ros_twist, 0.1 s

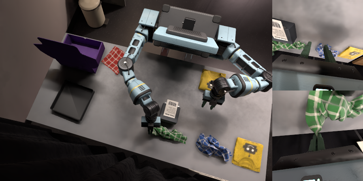R 735 -43 916, 52 14 -84, -25 97 1, 3. L 490 251 971, 33 -1 -94, -1 100 -1, 42. Base. Camera 853 -48 2142, -28 -12 -95, -29 96 -4

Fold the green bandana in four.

right_twist: {linear: {x: -0.055, y: -0.054, z: 0.098}, angular: {x: 0.04, y: -0.05, z: -0.11}}
right_gripper: {position: 0.006}
left_twist: {linear: {x: 0.000, y: 0.000, z: 0.000}, angular: {x: 0.00, y: 0.00, z: 0.00}}
left_gripper: {position: 0.042}
cmd_vel: {linear: {x: 0.000, y: 0.000}, angular: {z: 0.00}}
